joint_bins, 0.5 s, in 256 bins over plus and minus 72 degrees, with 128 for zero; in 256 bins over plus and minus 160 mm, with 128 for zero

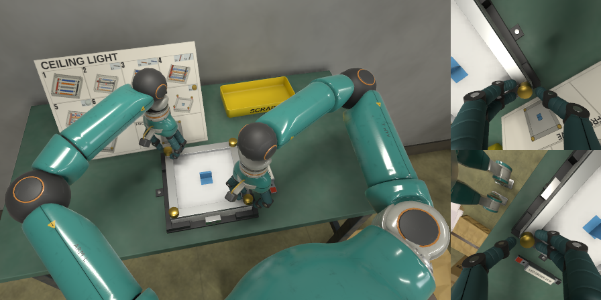R joints 126 50 -65 129 -73 95 -100, 340 -40 77, 1 -1 -100, 88 47 0, 30, tips 0 -24 146, 12 23 146, -12 23 147. L joints 129 54 -80 86 -77 92 102, 570 100 74, 0 0 -100, 75 66 0, 31, tips 0 24 146, 12 -23 146, -12 -23 146. Torso joints 312. Base. Camera 65 158 738, 53 -25 -81, -41 -91 1

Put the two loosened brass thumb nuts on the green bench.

138 130 117 127 132 119 232 61 128 128 128 128 128 128 128 128 128 124 127 134 127 125 131 22 62 128 128 128 128 128 128 128 128 128 128 128 128 128
